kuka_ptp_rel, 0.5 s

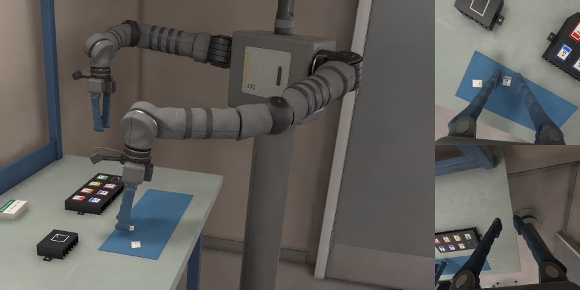R joints 105 66 -107 107 -117 103 -111, 488 -375 979, 0 0 -100, -87 -49 0, 28. L joints 75 2 -69 40 95 -97 24, 721 33 879, 14 -11 -98, -65 -76 0, 31. Camera 1305 779 1404, -74 -59 -32, -64 77 6

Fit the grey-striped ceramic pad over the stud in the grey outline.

R: PTP_REL {A1 -0.03, A2 -0.06, A3 0.00, A4 -0.09, A5 0.02, A6 -0.02, A7 -0.02}
L: PTP_REL {A1 -0.70, A2 -0.50, A3 -0.02, A4 -1.26, A5 -0.94, A6 1.36, A7 -1.27}
